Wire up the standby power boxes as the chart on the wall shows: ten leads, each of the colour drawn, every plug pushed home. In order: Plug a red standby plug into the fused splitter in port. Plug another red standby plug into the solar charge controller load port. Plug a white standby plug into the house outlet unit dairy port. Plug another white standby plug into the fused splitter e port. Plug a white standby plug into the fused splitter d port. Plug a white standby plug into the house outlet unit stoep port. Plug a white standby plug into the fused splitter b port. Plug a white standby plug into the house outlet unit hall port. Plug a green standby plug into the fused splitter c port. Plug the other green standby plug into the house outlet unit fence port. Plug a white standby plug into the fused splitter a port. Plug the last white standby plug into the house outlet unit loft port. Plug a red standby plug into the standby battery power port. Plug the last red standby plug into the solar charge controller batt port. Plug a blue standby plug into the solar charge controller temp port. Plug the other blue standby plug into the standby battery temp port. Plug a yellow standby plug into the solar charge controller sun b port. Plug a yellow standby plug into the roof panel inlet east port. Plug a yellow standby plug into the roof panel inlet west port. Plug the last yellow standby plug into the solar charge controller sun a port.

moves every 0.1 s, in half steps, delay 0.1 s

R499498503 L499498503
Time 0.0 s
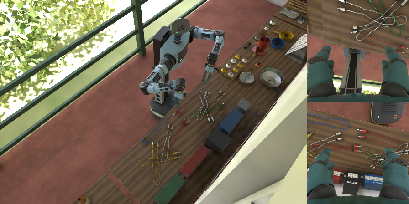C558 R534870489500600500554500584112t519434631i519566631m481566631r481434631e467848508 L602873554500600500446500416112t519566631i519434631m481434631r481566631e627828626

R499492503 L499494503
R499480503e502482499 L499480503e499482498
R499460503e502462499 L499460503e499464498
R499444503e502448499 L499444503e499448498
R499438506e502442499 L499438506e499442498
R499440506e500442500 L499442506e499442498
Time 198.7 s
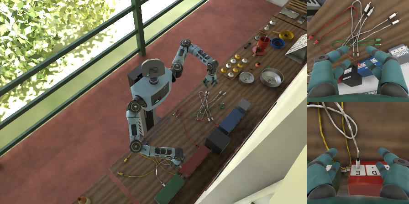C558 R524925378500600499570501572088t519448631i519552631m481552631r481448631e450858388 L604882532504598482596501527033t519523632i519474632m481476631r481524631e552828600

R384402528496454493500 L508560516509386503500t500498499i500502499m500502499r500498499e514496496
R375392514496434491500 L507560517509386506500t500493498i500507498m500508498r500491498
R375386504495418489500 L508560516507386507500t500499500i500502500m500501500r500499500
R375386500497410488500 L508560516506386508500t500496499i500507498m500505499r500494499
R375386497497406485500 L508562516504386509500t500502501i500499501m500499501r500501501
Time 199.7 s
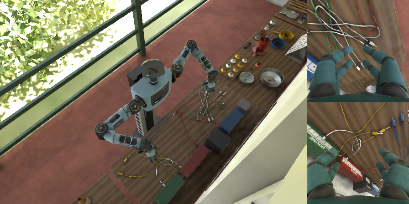C558 R480883381519598504479500598089t519447631i519552631m481552631r481448631e397827403 L608906538503600500477501597022t519519631i519481631m481481631r481519631e561827595

R396398495506442491500 L512568521493386507500
R411414497506462494500 L513576523493390507500
R433436497 L514582524493408504500
R451454499 L515584526495432503500
R471472500 L513572523498460501500
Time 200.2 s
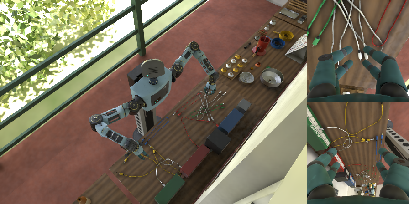C558 R459862380522596515443500582089t519447631i519552631m481552631r481448631e387822417 L611923542498600496413500549022t519519631i519481631m481481631r481519631e566829593

R486486500 L509554518
L505532511499492498500
hold
hold
hold
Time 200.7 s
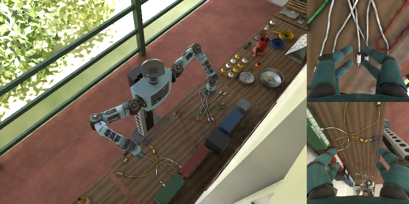C558 R456860380522596516442500582089t519447631i519552631m481552631r481448631e386821419 L612932545498600495407500537022t519519631i519481631m481481631r481519631e570831590

hold
hold
hold
L501500502
R499500503
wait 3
L497508499500502500500
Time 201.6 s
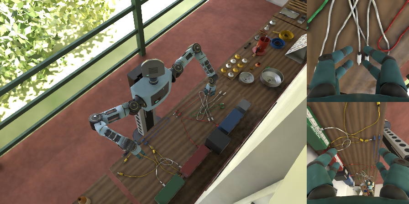C558 R456860380521596516442499582089t519447631i519552631m481552631r481448631e386821419 L613932545498600495407500537022t519519631i519481631m481481631r481519631e570831590

L496518498
L496528498500504500500
L496534498500504500500
L497532499500504500500
L498528501
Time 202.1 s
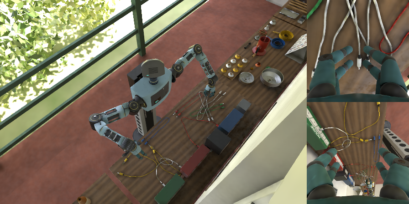C558 R456860380521596516442499582089t519447631i519552631m481552631r481448631e386821419 L612937545498600495408500539022t519519631i519481631m481481631r481519631e572832589

L498520501
L498514501
hold
hold
L498502501
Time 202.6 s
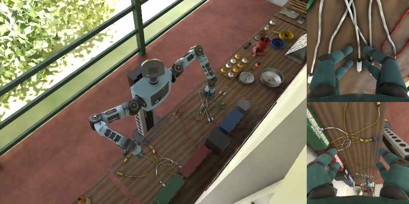C558 R456860380522596516442499582089t519447631i519552631m481552631r481448631e386821419 L612940545498600495408500540022t519519631i519481631m481481631r481519631e574833587

hold
Lr500501500
hold
Lt500495500i500505500m500505500r500495500
Lr500495500
Lt500495500i500505500m500505500r500495500
Lt500495500i500505500m500505500r500495500
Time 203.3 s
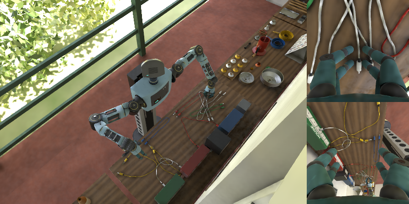C558 R456860380522596516442499582089t519447631i519552631m481552631r481448631e386821419 L612940545498600495408500540016t519516631i519484631m481484631r481516631e574833587

Lt500495500i500505500m500505500r500495500
Lt500495500i500505500m500505500r500495500
Lt500495500i500505500m500501500r500499500
Lt500495500i500505500m500499500
Lt500494500i500505500
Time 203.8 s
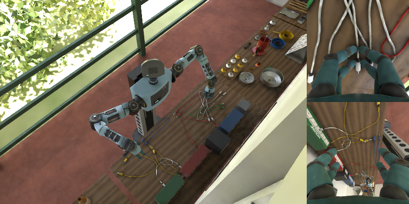C558 R456860380522596516442500582089t519447631i519552631m481552631r481448631e386821419 L612940545498600495408500540001t519508631i519491631m481488632r481514632e574833587

Lt500494500i500506500
Lt500493499i500507499
Li500508499
Lt500489495i500514493m500511496r500488496
Lt500482490i500524486m500522490r500478490
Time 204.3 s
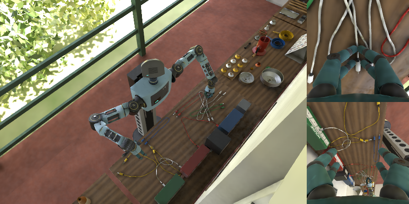C558 R456860380522596516442500582089t519447631i519552631m481552631r481448631e386821419 L612940545498600495408500540000t519506633i519492633m481487631r481514631e574833587

Lt500477486i500531479m500528484r500472484
Li500531480m500527485r500473485
Lt500479488
hold
hold
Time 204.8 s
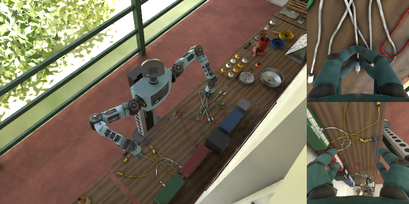C558 R456860380522596516442499582089t519447631i519552631m481552631r481448631e386821419 L612940545498600495408500540000t519504632i519493633m481490631r481511631e574833587

hold
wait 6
L498486501
L499464498
L498432489500504500500
L494404477500512500500e464488529
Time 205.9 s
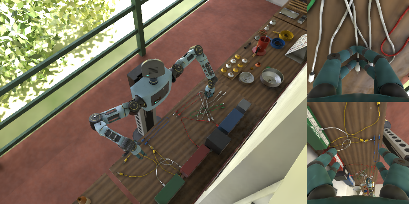C558 R456860380521596516442499582089t519447631i519552631m481552631r481448631e386821419 L612939545498600495408500540000t519504632i519493633m481490631r481510631e573832588

L490382453502534499500e466494525
L486368432502560499500e481498511
L484364419502586499500
L482368413502604499500
L482372413503612498500
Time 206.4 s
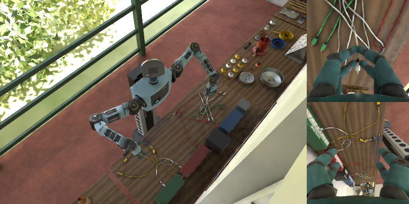C558 R456860380521596516442499582089t519447631i519552631m481552631r481448631e386821419 L610915535498600496423501563000t519504632i519493633m481490631r481510631e567830592

L482374413502616496500i500530481
L482374416498616489500
L481376421493614483500
L484376433489610476500
L487374448487604470500
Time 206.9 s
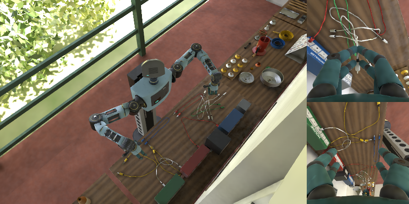C558 R457860380521596516442499582089t519447631i519552631m481552631r481448631e386821419 L607890518502600497491503600000t519504632i519493632m481490631r481510631e573830588

L490372468488600465500e489502512
L493370486487592458500e475506520
L495370496484578455500
L496370505480560453500
L497370507477538455500
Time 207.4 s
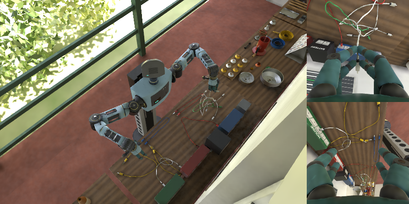C558 R456860380521596516442499582089t519447631i519552631m481552631r481448631e386822419 L606867510518597483552505585000t519504632i519494632m481490631r481510631e570831590

L497370507472520459500
L499370506470510462500
L499370506467504465500e484518508
L500370507467502465500e492514503
L500370507466500467500e500512500
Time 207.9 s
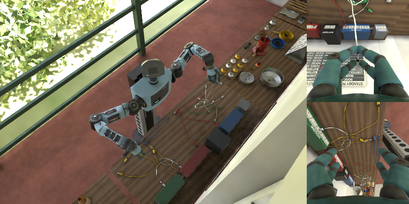C558 R456860380522596516442499582089t519447631i519552631m481552631r481448631e386822419 L606837511541582460570500571000t519504632i519493632m481490631r481510631e563833595

L500372507469500468500e510504493
L501372504469500468500e516502492
L501372504469500468500
L499372503469500468500
L496370498469500468500
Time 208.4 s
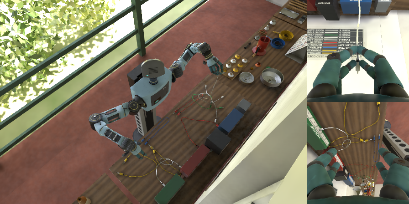C558 R456860380521596516442499582089t519447631i519552631m481552631r481448631e386821419 L607811511557560444570500571000t519503632i519493632m481490631r481510631e565834593

L493370490470500470500
L491372482470500470500
L486374476470500470500
L483376468466500467500
L482376466464500464500
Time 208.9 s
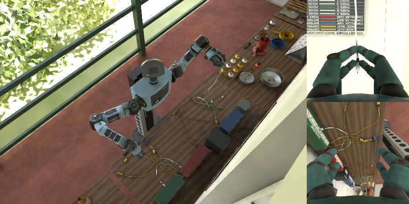C558 R456860380521596516442500582089t519447631i519552631m481552631r481448631e386821419 L606785509567534434570500571000t519503632i519493632m481490631r481510631e573829588

L481376465462502461500
L480378467462500461500
L482388469464500464500
L484400472469500468500
L487422477476502475500e515476473
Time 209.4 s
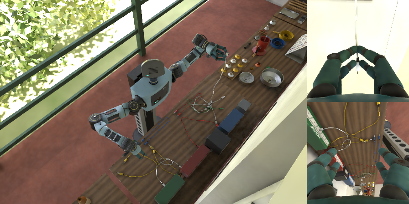C558 R456860380521596516442500582089t519447631i519552631m481552631r481448631e386821419 L603760502572501430570500572000t519503632i519493632m481490631r481510631e581823579

L490442485483502482500
L493466493489500491500
L496482498
hold
L498498501499500498500
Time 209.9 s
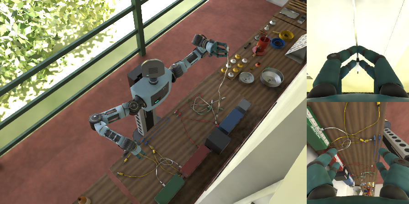C558 R456860380521596516442499582089t519447631i519552631m481552631r481448631e386821419 L601748499571485431570500571000t519503632i519493632m481490631r481510631e583819575

hold
hold
hold
hold
hold
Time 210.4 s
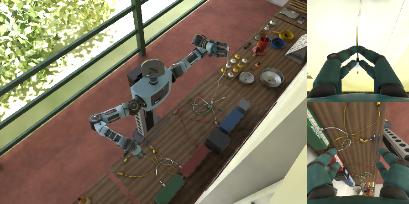C558 R456860380521596516442499582089t519447631i519552631m481552631r481448631e386821419 L601748498570484431570500571000t519503632i519493632m481490631r481510631e583819575

hold
hold
hold
hold
hold
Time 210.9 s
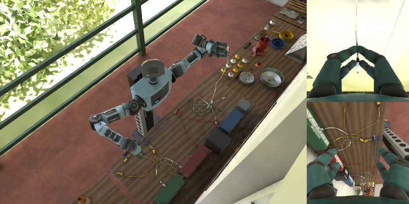C558 R456860380521596516442499582089t519447631i519552631m481552631r481448631e386821419 L601748498570484431570500571000t519503632i519493632m481490631r481510631e583819575

hold
hold
hold
hold
hold
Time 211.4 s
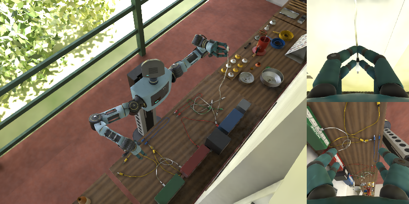C558 R456860380521596516442499582089t519447631i519552631m481552631r481448631e386821419 L601748498570484431570500571000t519503632i519493632m481490631r481510631e583819575

hold
hold
hold
hold
hold
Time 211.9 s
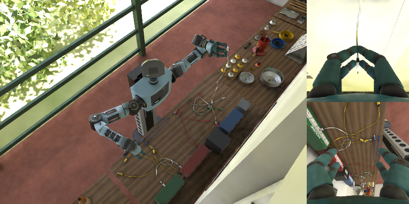C558 R456860380521596516442499582089t519447631i519552631m481552631r481448631e386821419 L601748498570484431570500571000t519503632i519493632m481490631r481510631e583819575

hold
hold
hold
hold
hold
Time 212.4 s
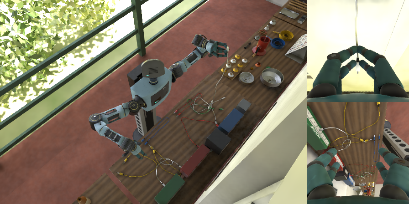C558 R456860380521596516442499582089t519447631i519552631m481552631r481448631e386821419 L601748498570484431570500571000t519503632i519493632m481490631r481510631e583819575

hold
hold
hold
hold
hold
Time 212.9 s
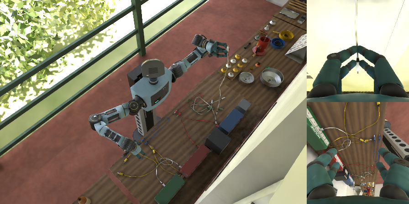C558 R456860380521596516442499582089t519447631i519552631m481552631r481448631e386821419 L601748498570484431570500571000t519503632i519493632m481490631r481510631e583819575

hold
hold
hold
hold
hold
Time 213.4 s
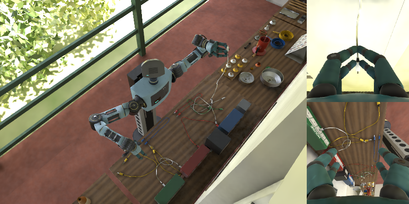C558 R456860380521596516442499582089t519447631i519552631m481552631r481448631e386821419 L601748498570484431570500571000t519503632i519493632m481490631r481510631e583819575

hold
hold
hold
hold
hold
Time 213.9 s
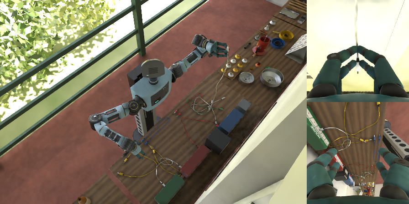C558 R456860380521596516442499582089t519447631i519552631m481552631r481448631e386821419 L601748498570484431570500571000t519503632i519493632m481490631r481510631e583819575

hold
hold
hold
hold
hold
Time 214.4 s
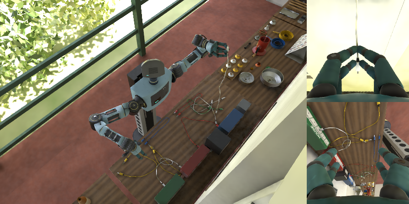C558 R456860380521596516442499582089t519447631i519552631m481552631r481448631e386821419 L601748498570484431570500571000t519503632i519493632m481490631r481510631e583819575

hold
hold
hold
hold
hold
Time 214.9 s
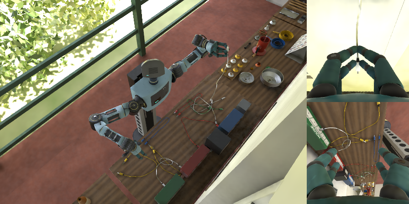C558 R456860380521596516442499582089t519447631i519552631m481552631r481448631e386821419 L601748498570484431570500571000t519503632i519493632m481490631r481510631e583819575

hold
hold
hold
hold
hold
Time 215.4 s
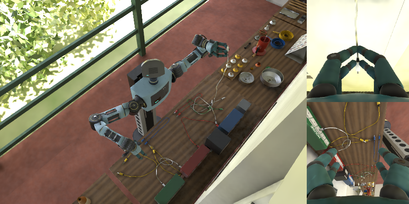C558 R456860380521596516442499582089t519447631i519552631m481552631r481448631e386821419 L601748498570484431570500571000t519503632i519493632m481490631r481510631e583819575

hold
hold
hold
hold
hold
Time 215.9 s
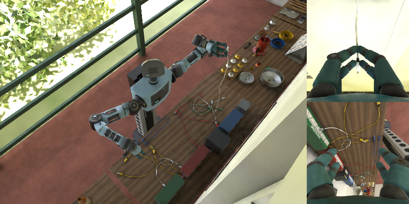C558 R456860380521596516442499582089t519447631i519552631m481552631r481448631e386821419 L601748498570484431570500571000t519503632i519493632m481490631r481510631e583819575

hold
hold
hold
hold
hold
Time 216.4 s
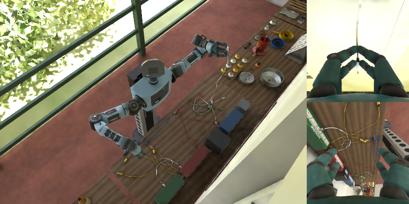C558 R456860380521596516442499582089t519447631i519552631m481552631r481448631e386821419 L601748498570484431570500571000t519503632i519493632m481490631r481510631e583819575

hold
hold
hold
hold
hold
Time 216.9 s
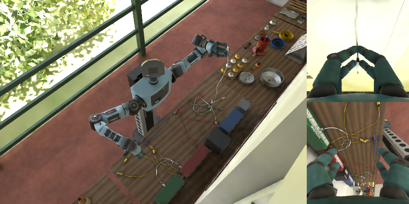C558 R456860380521596516442499582089t519447631i519552631m481552631r481448631e386821419 L601748498570484431570500571000t519503632i519493632m481490631r481510631e583819575

hold
hold
hold
hold
hold
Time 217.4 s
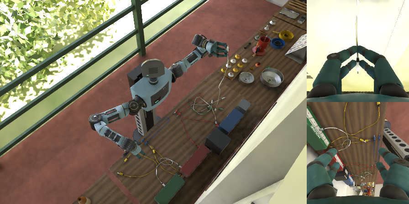C558 R456860380521596516442499582089t519447631i519552631m481552631r481448631e386821419 L601748498570484431570500571000t519503632i519493632m481490631r481510631e583819575

hold
hold
hold
hold
hold
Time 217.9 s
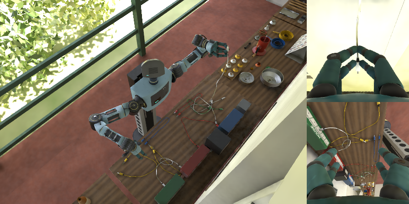C558 R456860380521596516442499582089t519447631i519552631m481552631r481448631e386821419 L601748498570484431570500571000t519503632i519493632m481490631r481510631e583819575

hold
hold
hold
hold
hold
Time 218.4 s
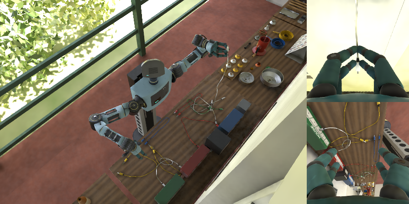C558 R456860380521596516442499582089t519447631i519552631m481552631r481448631e386821419 L601748498570484431570500571000t519503632i519493632m481490631r481510631e583819575

hold
hold
hold
hold
hold
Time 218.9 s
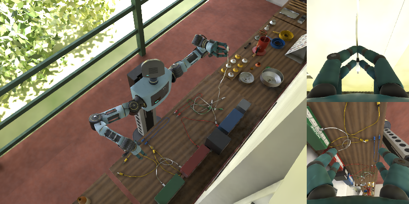C558 R456860380521596516442499582089t519447631i519552631m481552631r481448631e386821419 L601748498570484431570500571000t519503632i519493632m481490631r481510631e583819575

hold
hold
hold
hold
hold
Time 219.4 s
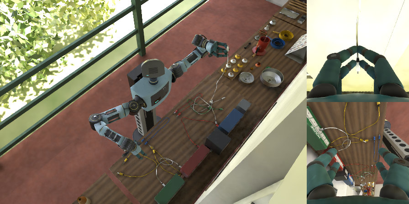C558 R456860380521596516442499582089t519447631i519552631m481552631r481448631e386821419 L601748498570484431570500571000t519503632i519493632m481490631r481510631e583819575

hold
hold
hold
hold
hold
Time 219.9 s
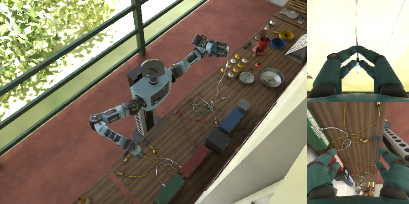C558 R456860380521596516442499582089t519447631i519552631m481552631r481448631e386821419 L601748498570484431570500571000t519503632i519493632m481490631r481510631e583819575

hold
hold
hold
hold
hold
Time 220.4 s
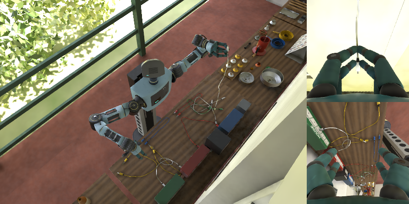C558 R456860380521596516442499582089t519447631i519552631m481552631r481448631e386821419 L601748498570484431570500571000t519503632i519493632m481490631r481510631e583819575

hold
hold
hold
hold
hold
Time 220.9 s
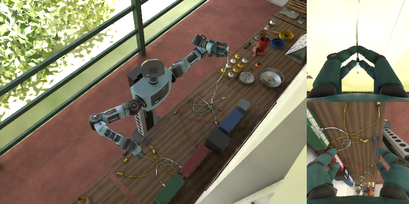C558 R456860380521596516442499582089t519447631i519552631m481552631r481448631e386821419 L601748498570484431570500571000t519503632i519493632m481490631r481510631e583819575

hold
hold
hold
hold
hold
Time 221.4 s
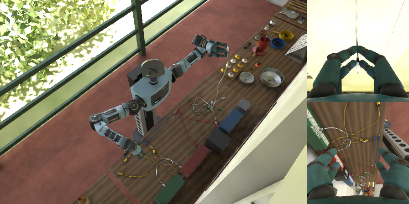C558 R456860380521596516442499582089t519447631i519552631m481552631r481448631e386821419 L601748498570484431570500571000t519503632i519493632m481490631r481510631e583819575

hold
hold
hold
hold
hold
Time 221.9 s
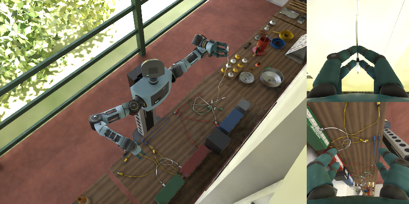C558 R456860380521596516442499582089t519447631i519552631m481552631r481448631e386821419 L601748498570484431570500571000t519503632i519493632m481490631r481510631e583819575

hold
hold
hold
hold
hold
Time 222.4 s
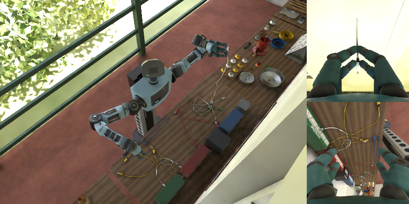C558 R456860380521596516442499582089t519447631i519552631m481552631r481448631e386821419 L601748498570484431570500571000t519503632i519493632m481490631r481510631e583819575

hold
hold
hold
hold
hold
